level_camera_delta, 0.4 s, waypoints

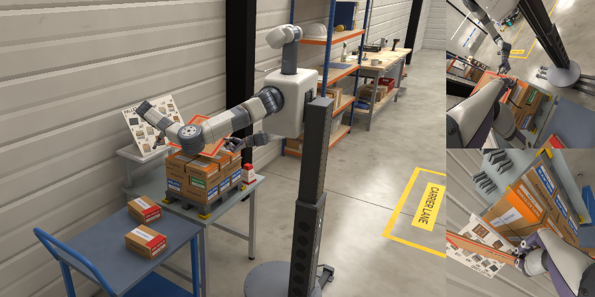R 6 824 1933, -89 -27 36, -24 96 13, 0, tips 14 37 124, 26 47 125, 5 52 125, -10 43 56, -22 42 51. L -264 714 1612, -7 99 10, -90 -2 -44, 96, tips 15 28 114, 21 -121 114, 4 -122 115, -13 -122 112, -28 -118 91. Base. Camera 1202, 0 41 91, 100 1 0

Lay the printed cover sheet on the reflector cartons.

R515543422485526480500t504525489i494489495m500491495r500500500l501500501 L500500500t500499500i500500500m500500500r500500500l500500500 B500500500
